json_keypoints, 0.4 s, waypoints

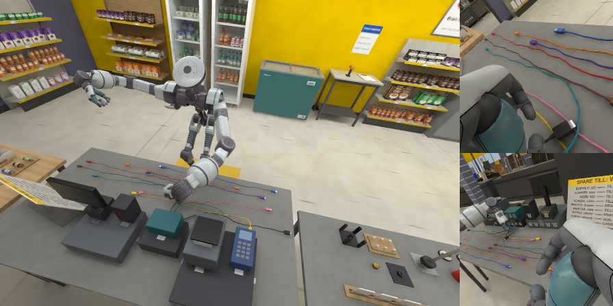R 445 -519 344, -21 74 -65, 96 26 -1, 8, tips 24 38 133, 26 78 136, 9 55 93. L 899 157 51, -1 1 -100, 36 93 0, 13, tips 24 -35 133, 26 -82 135, 9 -55 93. Base. Camera 1443 535 1013, -74 -10 -67, -20 98 9
{"right": {"points": [469.6, -607.6, 422.0, 431.7, -523.1, 344.5, 458.3, -515.7, 344.4], "thumb": [24.3, 38.3, 133.0], "index": [26.2, 78.0, 135.5], "middle": [8.7, 54.6, 92.7]}, "left": {"points": [899.6, 156.4, 171.0, 904.5, 172.6, 51.0, 892.7, 141.8, 50.9], "thumb": [24.4, -34.7, 133.0], "index": [25.7, -81.6, 135.4], "middle": [8.7, -54.5, 92.9]}, "base": [0.0, 0.0, 0.000]}

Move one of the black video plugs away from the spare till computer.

{"right": {"points": [469.7, -608.1, 421.6, 431.6, -523.5, 344.2, 458.5, -516.1, 344.1], "thumb": [24.4, 38.4, 133.0], "index": [26.1, 77.9, 135.5], "middle": [8.7, 54.7, 92.8]}, "left": {"points": [870.3, 161.2, 129.9, 874.5, 179.1, 10.1, 864.8, 146.2, 9.8], "thumb": [24.4, -33.7, 133.0], "index": [25.7, -82.6, 135.5], "middle": [8.7, -54.3, 92.8]}}
